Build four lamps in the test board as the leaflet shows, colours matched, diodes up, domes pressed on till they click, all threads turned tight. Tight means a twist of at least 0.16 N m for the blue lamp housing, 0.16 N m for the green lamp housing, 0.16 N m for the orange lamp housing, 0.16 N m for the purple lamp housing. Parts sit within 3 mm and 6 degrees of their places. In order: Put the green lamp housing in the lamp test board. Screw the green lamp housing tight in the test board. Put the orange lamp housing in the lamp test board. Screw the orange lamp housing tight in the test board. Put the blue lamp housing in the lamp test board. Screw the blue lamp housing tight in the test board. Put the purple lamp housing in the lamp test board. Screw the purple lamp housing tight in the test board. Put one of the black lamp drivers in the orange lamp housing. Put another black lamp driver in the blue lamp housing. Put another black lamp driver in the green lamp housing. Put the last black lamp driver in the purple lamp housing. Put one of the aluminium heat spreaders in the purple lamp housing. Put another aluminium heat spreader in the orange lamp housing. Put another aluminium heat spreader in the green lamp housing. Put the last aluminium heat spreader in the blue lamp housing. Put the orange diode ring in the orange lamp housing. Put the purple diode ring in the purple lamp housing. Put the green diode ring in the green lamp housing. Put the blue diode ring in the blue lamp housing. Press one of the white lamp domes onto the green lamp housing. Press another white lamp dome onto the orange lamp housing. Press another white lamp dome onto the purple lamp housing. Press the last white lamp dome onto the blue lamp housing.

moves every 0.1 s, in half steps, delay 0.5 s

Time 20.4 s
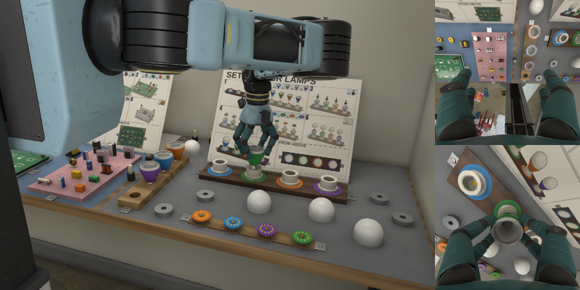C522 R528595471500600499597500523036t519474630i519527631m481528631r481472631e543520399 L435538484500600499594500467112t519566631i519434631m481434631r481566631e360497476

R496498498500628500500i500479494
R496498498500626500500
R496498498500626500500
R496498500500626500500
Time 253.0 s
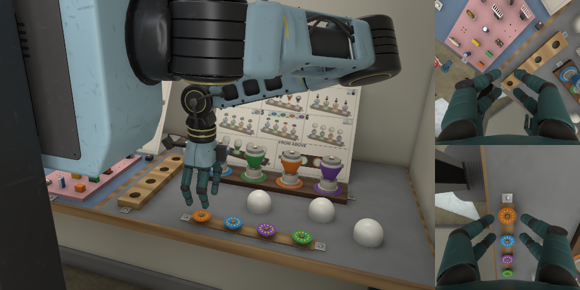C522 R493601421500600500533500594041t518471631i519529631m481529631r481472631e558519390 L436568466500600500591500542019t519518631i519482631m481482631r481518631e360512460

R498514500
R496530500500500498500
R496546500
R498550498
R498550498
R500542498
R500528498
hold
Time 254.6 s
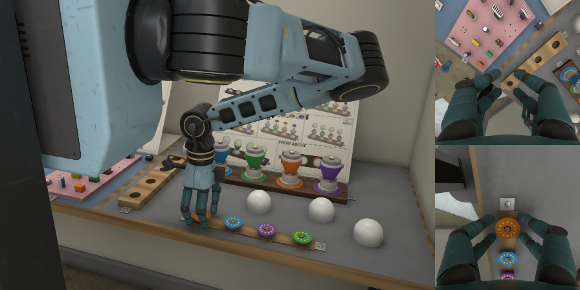C522 R493613421500600500533500594037t518474631i519527631m481527631r481473631e556525392 L436568466500600500591500542019t519518631i519482631m481482631r481518631e360512460

Rr500506499
Rr500506498
hold
hold
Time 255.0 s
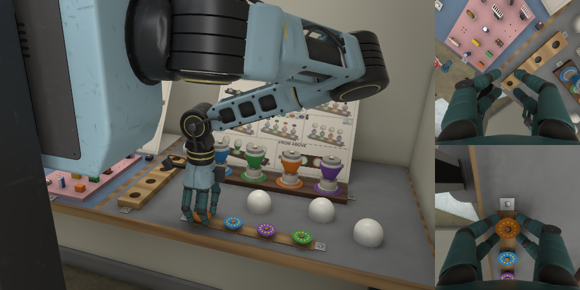C522 R493613421500600500533500594023t518481631i519519631m481521631r481480631e556525392 L436568466500600500591500542019t519518631i519482631m481482631r481518631e360512460

R498490498
R502478500
R513464508
R528454519
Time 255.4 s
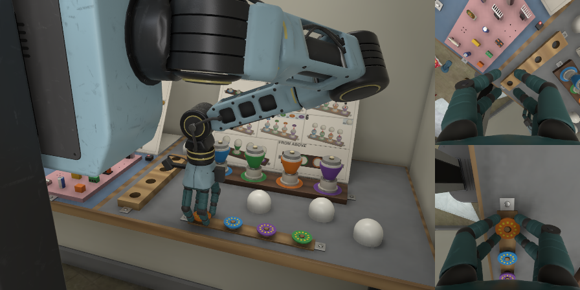C522 R493613421500600500533500594020t518482631i519519631m481520630r481481631e556525392 L436568466500600500591500542019t519518631i519482631m481482631r481518631e360512460

R554446538
R578444555
R593446565
R599448569
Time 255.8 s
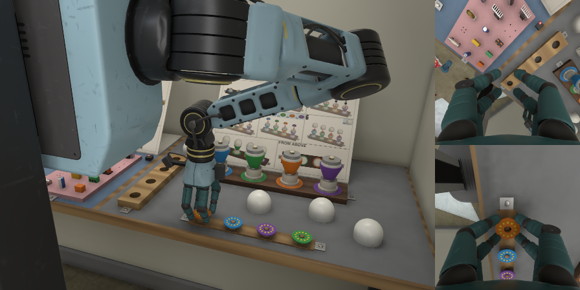C522 R494610422500600500533500594020t518482631i519519631m481520630r481481631e556524391 L436568466500600500591500542019t519518631i519482631m481482631r481518631e360512460

R599450569
R599448571
R599448571
R601448572500502498500e502478504
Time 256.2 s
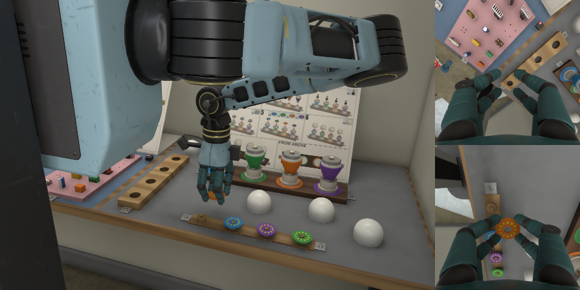C522 R505601430500600500533500594020t518482631i519519631m481520630r481481631e561517385 L436568466500600500591500542019t519518631i519482631m481482631r481518631e360512460

R599448569e494480513
R599450569e492480519
R599458571
R597470569
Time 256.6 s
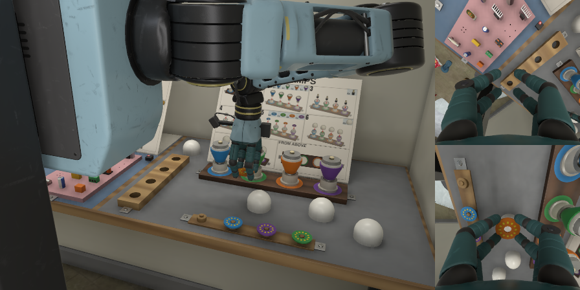C522 R523592443500600500533500594020t518482631i519519631m481520630r481481631e562513381 L436568466500600500591500542019t519518631i519482631m481482631r481518631e360512460

R575500553
R547526531
R521532512
hold
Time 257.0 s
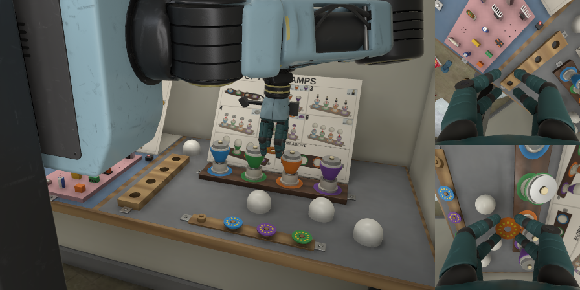C522 R541584455500600499534501594020t518482631i519519631m481520630r481481631e561510384 L436568466500600500591500542019t519518631i519482631m481482631r481518631e360512460

hold
hold
hold
hold
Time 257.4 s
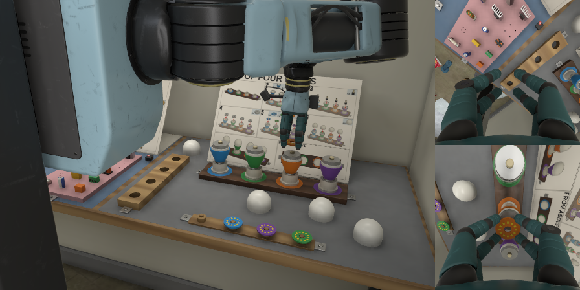C522 R551586463500600499534501594020t518482631i519519631m481520630r481481631e559512389 L436568466500600500591500542019t519518631i519482631m481482631r481518631e360512460

hold
hold
R496498498
hold
hold
